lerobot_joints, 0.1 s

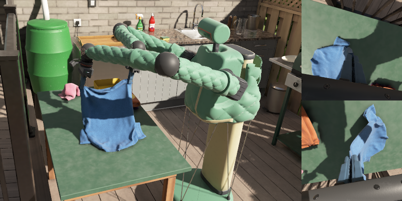R joints 110 45 -90 131 -83 90 -94, 583 -106 1128, 21 0 -98, 0 100 0, 4. L joints 115 13 -108 82 -77 77 -114, 875 -103 1129, 22 0 -97, 0 -100 0, 3. Torso joints 624. Base. Camera 1232 1521 1856, -40 -81 -44, -91 41 7
{"right_j1.pos": 110.0, "right_j2.pos": 44.9, "right_j3.pos": -90.3, "right_j4.pos": 130.6, "right_j5.pos": -83.1, "right_j6.pos": 90.5, "right_j7.pos": -94.3, "right_grip.pos": 3, "left_j1.pos": 114.7, "left_j2.pos": 12.9, "left_j3.pos": -107.8, "left_j4.pos": 81.5, "left_j5.pos": -76.5, "left_j6.pos": 76.8, "left_j7.pos": -114.5, "left_grip.pos": 3, "t1.pos": 624.4, "forward.pos": 0.0, "left.pos": 0.0, "turn_left.pos": 0.0}

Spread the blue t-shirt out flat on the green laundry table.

{"right_j1.pos": 112.9, "right_j2.pos": 41.9, "right_j3.pos": -88.2, "right_j4.pos": 128.7, "right_j5.pos": -80.8, "right_j6.pos": 91.9, "right_j7.pos": -92.9, "right_grip.pos": 2, "left_j1.pos": 117.3, "left_j2.pos": 15.1, "left_j3.pos": -107.0, "left_j4.pos": 82.4, "left_j5.pos": -76.1, "left_j6.pos": 78.2, "left_j7.pos": -115.7, "left_grip.pos": 0, "t1.pos": 624.6, "forward.pos": 0.0, "left.pos": -0.1, "turn_left.pos": 0.0}
